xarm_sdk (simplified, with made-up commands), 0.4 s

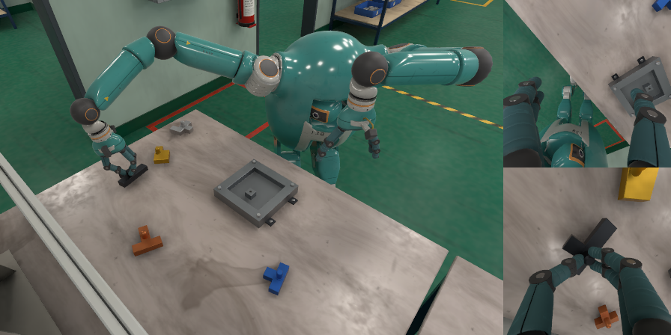R 233 -703 61, -2 20 -98, -6 98 20, 5, tips 0 -12 145, 12 10 146, -12 11 146. L 433 -75 220, 0 0 -100, 0 -100 0, 126, tips 0 75 145, 12 -74 147, -12 -74 147. Base. Camera 1020 -411 763, -72 10 -68, 15 99 -1
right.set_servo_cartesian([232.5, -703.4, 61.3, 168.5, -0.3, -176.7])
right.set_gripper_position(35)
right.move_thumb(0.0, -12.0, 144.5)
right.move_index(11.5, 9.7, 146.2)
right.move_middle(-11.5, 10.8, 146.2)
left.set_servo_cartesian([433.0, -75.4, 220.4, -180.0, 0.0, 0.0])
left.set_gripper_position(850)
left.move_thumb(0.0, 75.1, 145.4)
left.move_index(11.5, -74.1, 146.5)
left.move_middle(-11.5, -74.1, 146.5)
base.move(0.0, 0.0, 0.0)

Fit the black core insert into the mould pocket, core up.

right.set_servo_cartesian([253.2, -618.1, 86.6, 168.5, -1.0, -161.8])
right.set_gripper_position(0)
right.move_thumb(0.0, 4.4, 136.8)
right.move_index(11.5, -2.6, 140.8)
right.move_middle(-11.5, -2.9, 140.3)
left.set_servo_cartesian([432.7, -74.8, 220.2, -180.0, 0.0, 0.0])
base.move(0.1, 0.2, 0.0)
